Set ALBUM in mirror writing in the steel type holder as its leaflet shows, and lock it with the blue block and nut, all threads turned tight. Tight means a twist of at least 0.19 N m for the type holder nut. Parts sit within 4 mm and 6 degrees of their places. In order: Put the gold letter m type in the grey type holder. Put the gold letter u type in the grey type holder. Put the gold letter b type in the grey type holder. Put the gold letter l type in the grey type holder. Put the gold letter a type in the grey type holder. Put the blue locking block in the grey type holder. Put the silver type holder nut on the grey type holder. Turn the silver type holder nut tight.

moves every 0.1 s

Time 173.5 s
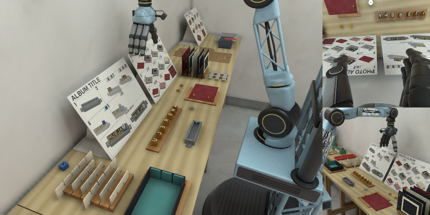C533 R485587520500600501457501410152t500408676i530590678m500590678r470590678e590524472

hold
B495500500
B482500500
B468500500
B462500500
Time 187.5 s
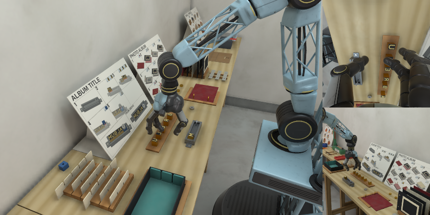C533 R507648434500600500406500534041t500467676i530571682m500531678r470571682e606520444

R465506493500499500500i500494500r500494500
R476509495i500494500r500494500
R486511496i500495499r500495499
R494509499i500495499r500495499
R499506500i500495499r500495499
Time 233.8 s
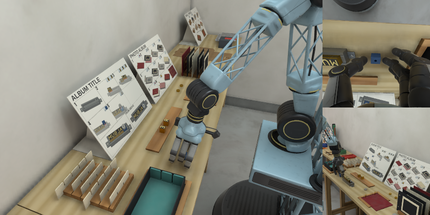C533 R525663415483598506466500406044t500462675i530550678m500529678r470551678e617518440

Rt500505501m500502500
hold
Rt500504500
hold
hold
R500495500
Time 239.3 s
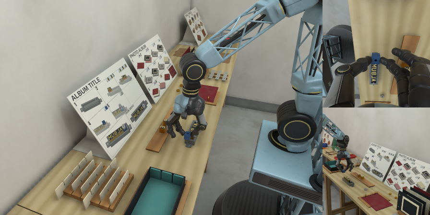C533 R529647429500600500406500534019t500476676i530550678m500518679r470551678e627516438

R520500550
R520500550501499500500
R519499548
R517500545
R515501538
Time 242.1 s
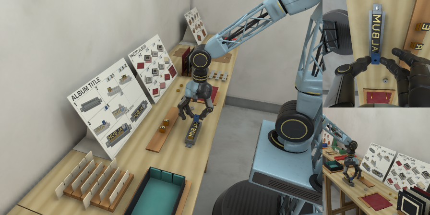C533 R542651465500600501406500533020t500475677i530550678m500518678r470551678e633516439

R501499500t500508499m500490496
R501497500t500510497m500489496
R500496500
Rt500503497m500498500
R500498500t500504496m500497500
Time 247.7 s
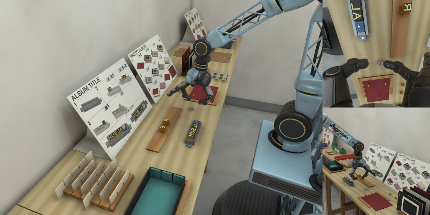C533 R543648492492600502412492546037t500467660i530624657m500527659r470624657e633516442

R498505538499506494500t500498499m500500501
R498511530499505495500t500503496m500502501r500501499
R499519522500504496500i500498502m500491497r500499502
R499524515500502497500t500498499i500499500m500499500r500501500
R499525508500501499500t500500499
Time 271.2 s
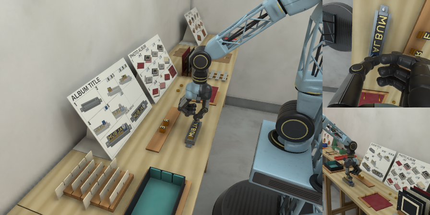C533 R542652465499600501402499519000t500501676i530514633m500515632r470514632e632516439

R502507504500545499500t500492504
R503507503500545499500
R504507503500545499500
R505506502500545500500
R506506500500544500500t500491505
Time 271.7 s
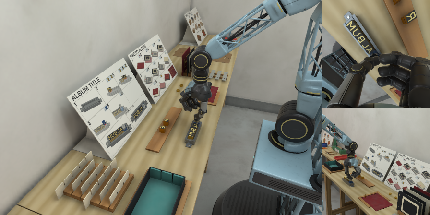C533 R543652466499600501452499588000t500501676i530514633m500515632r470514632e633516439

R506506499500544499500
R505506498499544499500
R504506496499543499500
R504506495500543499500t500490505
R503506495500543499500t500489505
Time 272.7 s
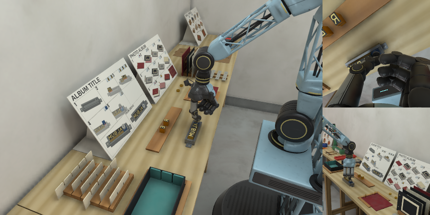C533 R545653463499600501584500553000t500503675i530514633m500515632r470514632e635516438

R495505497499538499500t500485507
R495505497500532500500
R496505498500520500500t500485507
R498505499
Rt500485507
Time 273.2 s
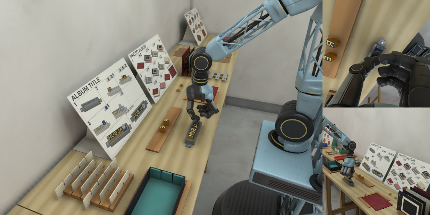C533 R543653462501600501599499512000t500501675i530514633m500515632r470514632e633516438

hold
R500504500499499501500t500485507
R501498500499490501500t500484507
R502490500500479501500
R503490501500468500500
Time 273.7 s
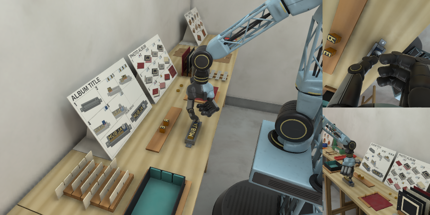C533 R543651462500600500597500526001t500490681i530514633m500515632r470514632e635516437

R505494502500462500500t500502499
R504498503500460500500t500511495
R503499504500459500500t500512494
R502500505500459500500t500509496
R502501505500459500500t500505498
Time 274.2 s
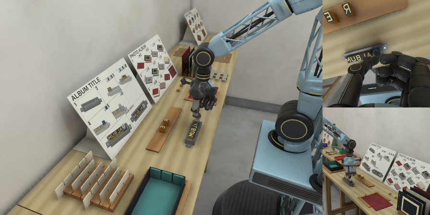C533 R545649464500600501556500583000t500497677i530514633m500515632r470514632e637516437

R501501504500459500500
R499500504500458500500
R497500504500457500500
R497500504500458500500
R497500503500458500500
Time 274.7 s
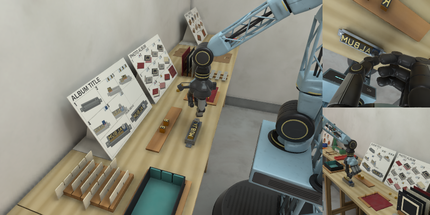C533 R545649466500600501484499599000t500500676i530514633m500515632r470514632e636516438

R496500501500457500500
R496500500500457500500
R496500499500457500500
R497500498499456500500
R497500497499456500500
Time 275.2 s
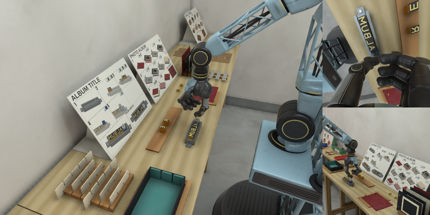C533 R543649466500600500419500559000t500500676i530514633m500515632r470514632e634516439

R498501497500456500500
R500500496500456501500
R501500496500456500500
R501500496500456500500
R502500497500457500500
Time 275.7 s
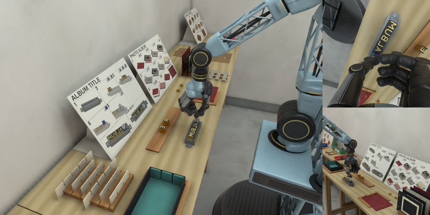C533 R542649464500600501401500483000t500500676i530514633m500515632r470514632e635516438

R504500498500458500500
R504500499500458500500
R504500499499458500500
R505500500499457500500
R505500502500457500500
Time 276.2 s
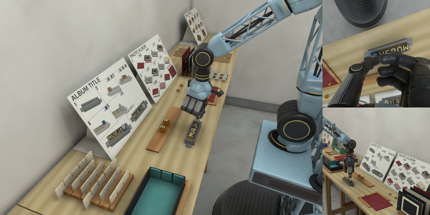C533 R544649463500600500441500419000t500500676i530514633m500515632r470514632e637516438

R503500503500458500500
R503500503500459500500
R503500504500459500500
R502502505500459500500
R500504505500459500500
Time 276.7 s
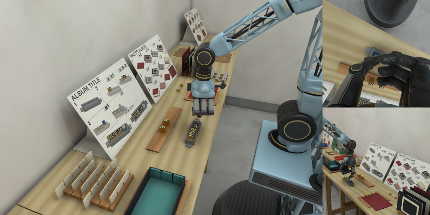C533 R546649465500600500504500400000t500500676i530514633m500515632r470514632e638516438

R499506505500460500500
R498506505501464500500
R498506504501471500500
R499507500500491500500
R501508498500514500500
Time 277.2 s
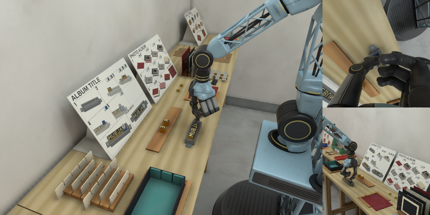C533 R545652467500600501561500421000t500500676i530514633m500515632r470514632e635516439

R502506496500531500500
R502506494500539500500
R502505493500542500500
R500505493500542500500t500497502
R499505494500542500500
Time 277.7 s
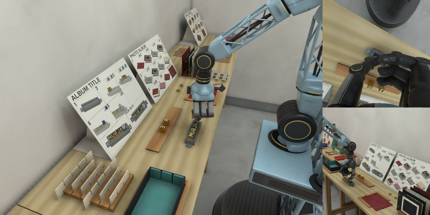C533 R546653465499600501500501400000t500502674i530514633m500515632r470514632e635516439

R498505495499542499500t500496503
R497505496499542499500
R496505497500543500500t500495503
R495505497500543500500t500495504
R495505499500543500500
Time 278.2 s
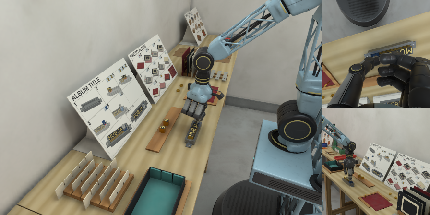C533 R544653463499600500432500426000t500502675i530514633m500515632r470514632e634516439

R494505501500543500500t500495504
R495506501500543500500t500494504
R496506502500544499500
R497506503500545499500t500493504
R498506505500545500500
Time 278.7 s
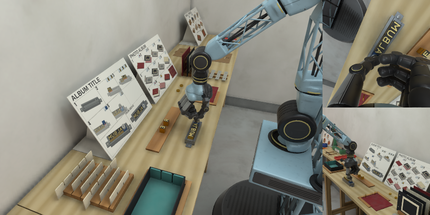C533 R542653464500600501400500494000t500501675i530514633m500515632r470514632e632516440

R499506505500545500500
R501506505500545500500t500493504
R502506504500545500500
R503506504500545500500t500493504
R504506503500546499500
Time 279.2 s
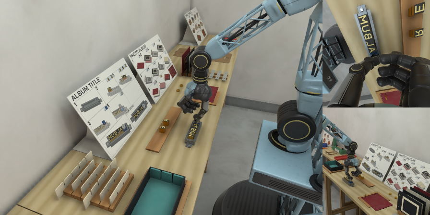C533 R543653466499600500425499567000t500501675i530514633m500515632r470514632e633516440

R505506502500545499500t500492505
R506506500500544499500
R506506499500544499500
R505506498500544499500
R505506497500544499500t500490505
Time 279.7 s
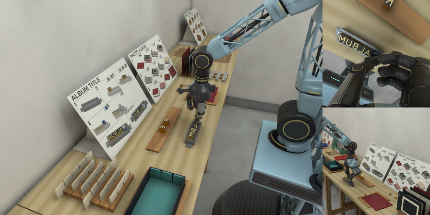C533 R544653466499600501494499600000t500502675i530514633m500515632r470514632e634516439

R504506496499543500500
R503506495499543500500
R501506494499543499500t500489505
R500505493500542499500t500488506
R498505494500542499500
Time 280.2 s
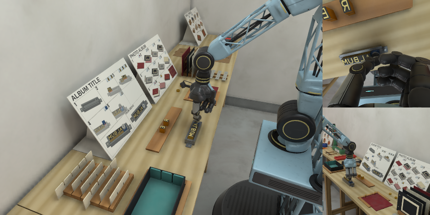C533 R545653464499600501564500577000t500503675i530514633m500515632r470514632e635516438

R497505495499542500500t500487506
R496505496499542500500t500486506
R495505496499538500500
R495505497499533500500t500485507
R496505499499522500500
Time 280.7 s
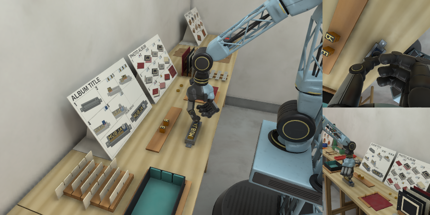C533 R543653462500600501598500520000t500502675i530514633m500515632r470514632e633516439

Rt500485507
hold
Rt500484507
hold
R501498500500491501500t500484507
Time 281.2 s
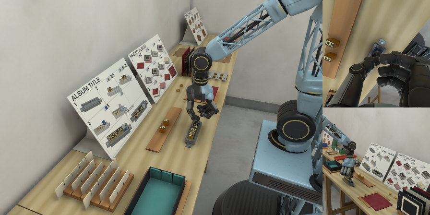C533 R543653462500600500599500512000t500501675i530514633m500515632r470514632e633516439

R502490500500479501500t500484507
R504490501500469500500
R504494502500463500500t500503499
R504498503500460500500t500511495
R504499503500459500500t500512495
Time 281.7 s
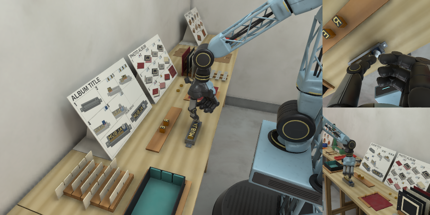C533 R544650463500600501583500556003t500489681i530514633m500515632r470514632e637516437

R503500504500459500500t500509496
R501500505500459500500
R500500505500459500500
R499500505500458500500
R498500504500458500500
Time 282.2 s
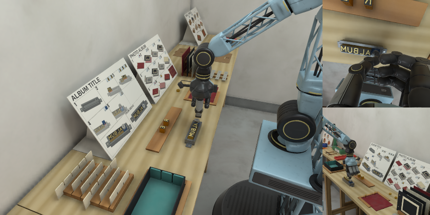C533 R545649465500600501516499599000t500500676i530514633m500515632r470514632e637516438

R497500503500458500500
R497500502500458500500
R497500502500457500500
R496500501500457500500
R495500499500456500500
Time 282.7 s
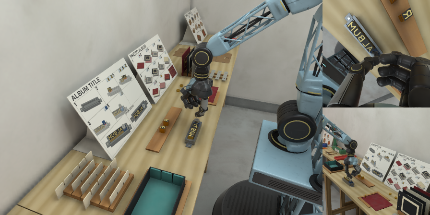C533 R544649466500600501449499586000t500500676i530514633m500515632r470514632e635516439

R496500498500456500500
R498500497500456500500
R498501497500457500500
R499501496499456500500
R500500496499456500500
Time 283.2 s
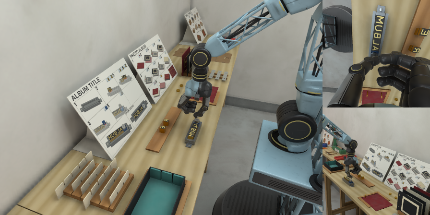C533 R542650465500600500401500517000t500500676i530514633m500515632r470514632e634516439

R502499496500456500500
R503500497500457500500
R503500498500457500500
R504500499500458500500
R504500499500458500500
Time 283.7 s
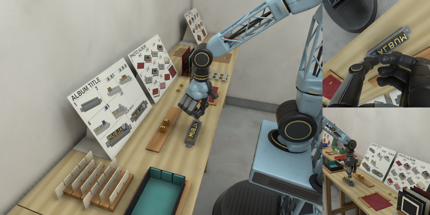C533 R543649463500600501418500442000t500500676i530514633m500515632r470514632e636516439

R504500500500458500500
R504500501500457500500
R505500503500458500500
R504500504500459500500
R502500504500459500500
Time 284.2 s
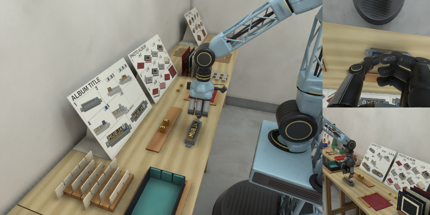C533 R546650464499600500480500402000t500500676i530514633m500515632r470514632e638516439

R501501504500459500500
R500504505500459499500
R499506505500460499500
R498506505500463500500
R498506504500469501500
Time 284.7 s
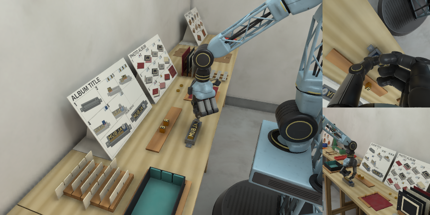C533 R545651467500600500550500413000t500500676i530514633m500515632r470514632e636516440

R500507501500489500500
R501508498500512500500
R502506496500530500500
R502506495500538500500
R502505494500542499500t500498502
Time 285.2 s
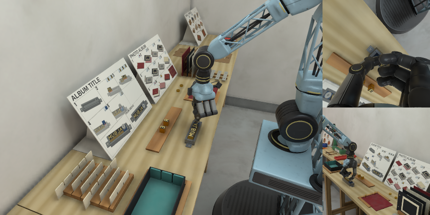C533 R546653466499600500531500405000t500502674i530514633m500515632r470514632e635516440

R500505493500542499500t500497502
R499505494500542500500t500496503
R498505494500542500500
R497505496500543500500t500495503
R496505497500543499500t500495504
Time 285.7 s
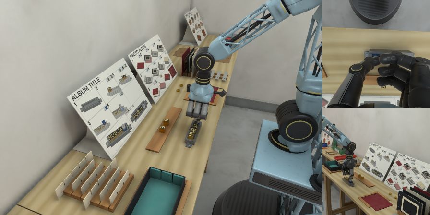C533 R545653464499600500458500409000t500502674i530514633m500515632r470514632e635516439

R495505498500543500500
R495505499500543500500t500494504
R495505500500544500500
R495506501500544500500t500493504
R496506503500544500500
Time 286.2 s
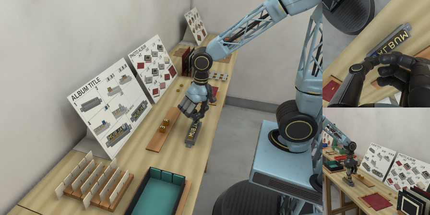C533 R543653463499600501407500464000t500501675i530514633m500515632r470514632e633516440

R497506504500545500500t500493504
R498506505500545499500
R499506505500545499500t500493505
R501506505500545500500
R502506504500545500500t500492505
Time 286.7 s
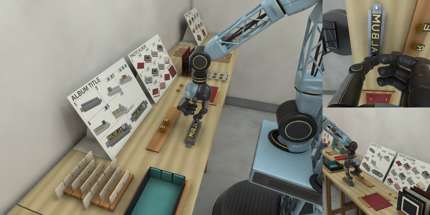C533 R542653465500600500409499540000t500501676i530514633m500515632r470514632e632516440

R504507503500545500500
R504507503500545499500
R505506502500545499500
R505506501500544499500
R506506499500544499500t500491504
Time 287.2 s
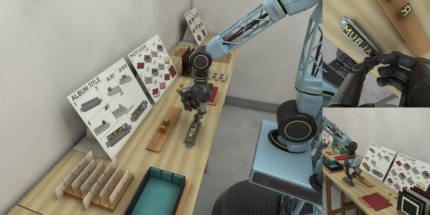C533 R543653466499600500464499593000t500501676i530514633m500515632r470514632e633516440

R506506498500544499500
R506506496500544499500
R505506495500543499500t500490505
R503506495499543499500
R501505495499542500500
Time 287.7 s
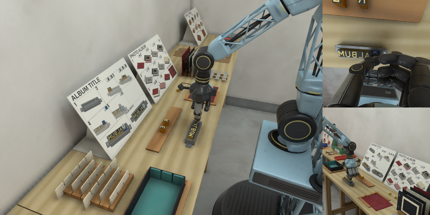C533 R545653465499600501539499592000t500502675i530514633m500515632r470514632e635516439

R500505494499542500500t500489506
R499505494500542499500
R497505495499542499500t500488506
R496506495499542500500
R496505496499539500500t500487506
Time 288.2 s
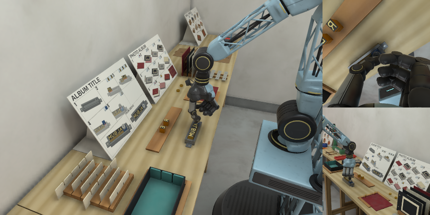C533 R544653463499600501591500542000t500502675i530514633m500515632r470514632e634516439

R496505497500533500500
R497505498500521500500t500486506
R499505499499509500500
hold
Rt500486506
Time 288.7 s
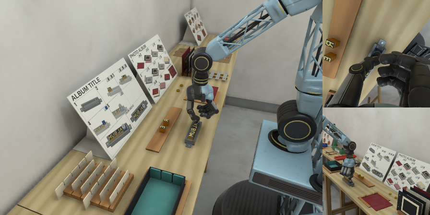C533 R543653462500600500599500512000t500501675i530514633m500515632r470514632e633516439

R499505499
R499502499
R499498499500500500500t500486507
R499497500500487500500t500487506
R500498501500471500500t500491504
R500499501500461501500
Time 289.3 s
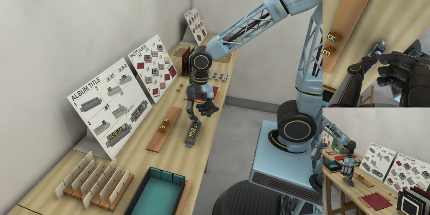C533 R543652462500600501595500531000t500491680i530514633m500515632r470514632e634516439

R500499501500458501500t500499500
R500499501500458500500t500509496
R500499501500457500500t500511495
R501499501500457500500
R501499501500457500500t500506497
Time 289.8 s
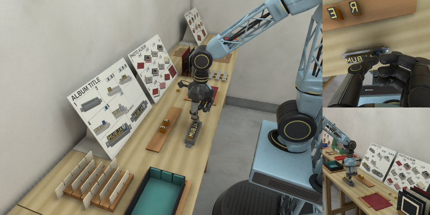C533 R543651463500600501547500588000t500497677i530514633m500515632r470514632e635516439

R500500502500458500500
R500500501500458500500
R501499501500457500500
R501499501500457500500
R500499502500458500500
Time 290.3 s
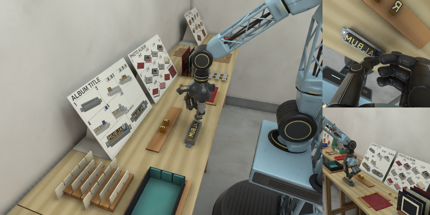C533 R543651463500600501473499596000t500500676i530514633m500515632r470514632e635516439

R500500502500458500500
R500500502500457500500
R501499501500457500500
R501499501500457500500
R501499501500458500500
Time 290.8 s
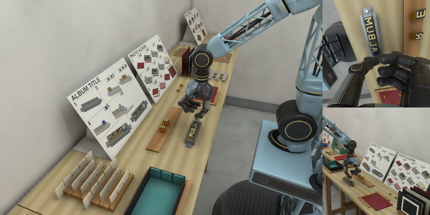C533 R543650464499600501413499550000t500500676i530514633m500515632r470514632e635516439

R500500502500458499500
R500499502500458500500
R500499502500468500500
R501499501500484500500
R500500500
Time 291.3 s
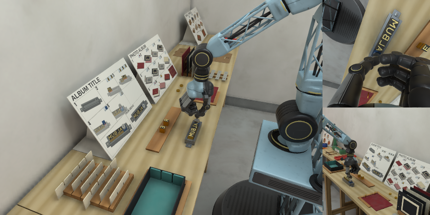C533 R544650465500600501400500494000t500500676i530514633m500515632r470514632e635516439

hold
hold
Rt500495502i500502506m500500505r500502506
Rt500473509i500520529m500511526r500520529
Rt500446510i500560543m500540545r500560543
Rt500430504i500597522m500560540r500597522
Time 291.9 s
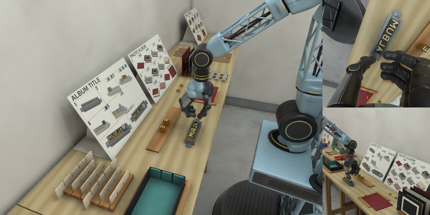C533 R543650465500600501400500493024t500479684i530534662m500527659r470534662e635516439

Rt500435495i500581502m500563519r500582503
Rt500453490i500549486r500550486
Rt500471491i500519489m500519498r500518489
Rt500485494i500510493m500506499r500508493
Ri500508494r500506495
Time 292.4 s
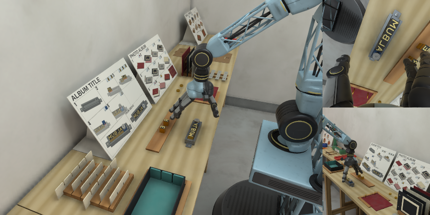C533 R543650465500600501400500493152t500410677i530620661m500591678r470616664e635516439

R500501500t500500499m500496500r500508493
R500503500499499500500t500505499m500492500r500507494
R500505501t500509500m500490500
R500506501t500510499m500490499
R500505500t500510499m500490499
